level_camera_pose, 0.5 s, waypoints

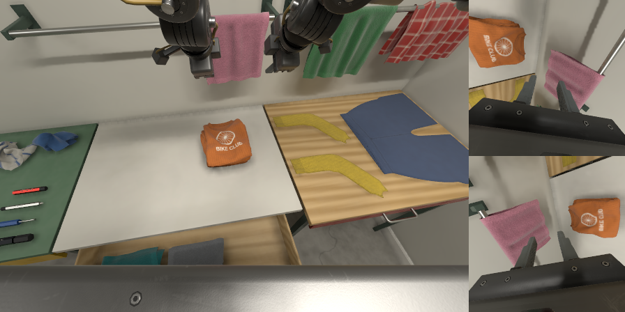R 100 268 529, -20 72 66, 10 69 -72, 42. L -76 267 506, 1 72 69, -10 -69 72, 41. Base. Head 0 54. Camera 1553, 0 81 58, 100 0 0
R525567382480572566510569428042 L481567376501572569490431572041 B500500500 E500500

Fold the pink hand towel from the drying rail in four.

R524550427475557578510582444042 L482550420497557582490418556041
